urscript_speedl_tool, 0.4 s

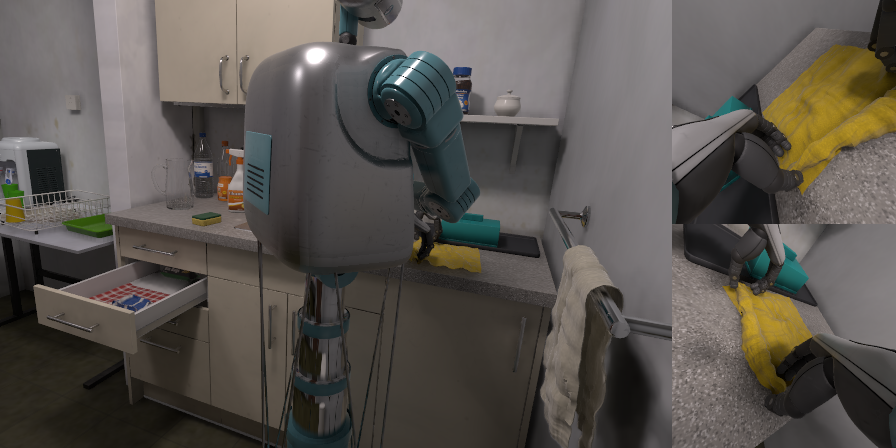R 254 383 1185, -4 100 -1, 96 4 27, 34, tips 15 22 124, 21 72 125, 4 71 125. L 329 383 1375, -4 100 2, -97 -4 24, 34, tips 15 -22 125, 21 -71 126, 4 -72 126. Base. Camera 706, 1 25 97, 100 -5 0

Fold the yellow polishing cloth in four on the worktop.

speedl(in_tool([-0.014, 0.026, -0.077, -0.10, 0.00, 0.21]), a=5) # right
rq_move(163) # right
set_thumb([0.000, 0.000, 0.000]) # right
set_index([0.000, 0.000, 0.000]) # right
set_middle([0.000, 0.000, 0.000]) # right
speedl(in_tool([-0.003, -0.030, -0.078, 0.11, 0.01, 0.10]), a=5) # left
rq_move(165) # left
set_thumb([0.000, 0.000, 0.000]) # left
set_index([0.000, 0.000, 0.000]) # left
set_middle([0.000, 0.000, 0.000]) # left
set_base([0.000, 0.000, 0.000])
